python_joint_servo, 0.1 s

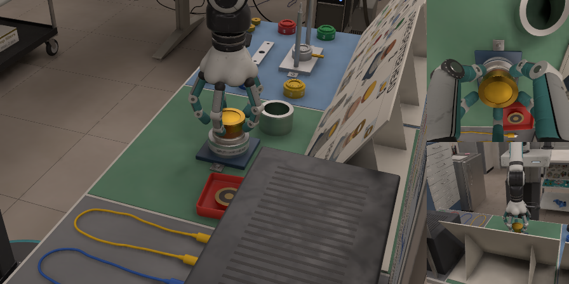R joints -10 49 94 0 36 66, 621 99 79, 0 0 -100, 56 -83 1, 68, tips 0 -42 146, 40 -13 146, 24 34 147, -24 34 146, -40 -13 147. Torso joints 817. Base. Camera 902 -790 664, -27 78 -57, 95 33 -1
arm.servo_j([-0.175, 0.861, 1.639, -0.006, 0.635, 1.151])
arm.gripper.move(0.068)
arm.move_thumb(0.000, -0.042, 0.146)
arm.move_index(0.040, -0.013, 0.146)
arm.move_middle(0.024, 0.034, 0.147)
arm.move_ring(-0.024, 0.034, 0.146)
arm.move_little(-0.040, -0.013, 0.147)
torso.move(0.817)
base.move(0.000, 0.000, 0.000)

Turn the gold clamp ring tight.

arm.servo_j([-0.176, 0.866, 1.631, -0.009, 0.647, 0.701])
arm.move_middle(0.024, 0.033, 0.147)
